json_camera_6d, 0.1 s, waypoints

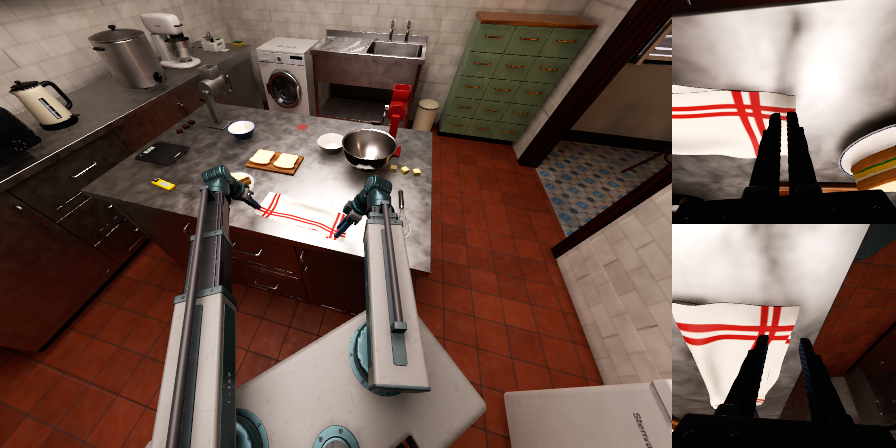R 10 25 831, -48 56 67, -22 66 -71, 34. L -328 -73 924, 18 30 94, -96 -16 23, 6. Camera 705, 0 -63 -78
{"right": {"position": [0.010, 0.025, 0.831], "rotation": [0.847, 0.493, 0.198, -0.219, 0.664, -0.715], "gripper": 0.034}, "left": {"position": [-0.328, -0.073, 0.924], "rotation": [-0.221, 0.939, -0.264, -0.959, -0.161, 0.233], "gripper": 0.006}}

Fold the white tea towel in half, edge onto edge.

{"right": {"position": [0.008, 0.020, 0.830], "rotation": [0.831, 0.509, 0.225, -0.214, 0.665, -0.716], "gripper": 0.034}, "left": {"position": [-0.328, -0.076, 0.918], "rotation": [-0.207, 0.958, -0.197, -0.960, -0.160, 0.230], "gripper": 0.007}}
